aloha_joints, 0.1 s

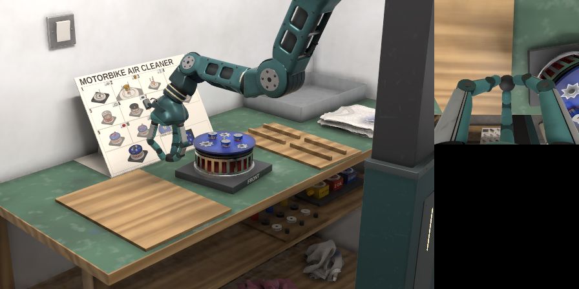R joints 3 16 77 34 -71 119, 514 33 903, 1 0 -100, -61 -79 0, 26, tips 0 -21 152, 19 11 152, -18 10 152. Torso joints 841. Base. Camera -542 1244 1541, 56 -75 -36, -80 -60 0
[0.058, 0.279, 1.339, 0.596, -1.235, 2.078, 0.18, 0.000, -0.021, 0.152, 0.019, 0.011, 0.152, -0.018, 0.010, 0.152, 0.841, 0.000, 0.000, 0.000]

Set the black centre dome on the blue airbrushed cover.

[0.173, 0.256, 1.492, 0.626, -1.442, 2.029, 0.08, 0.000, -0.015, 0.150, 0.012, 0.007, 0.149, -0.010, 0.006, 0.149, 0.841, 0.000, 0.000, 0.000]
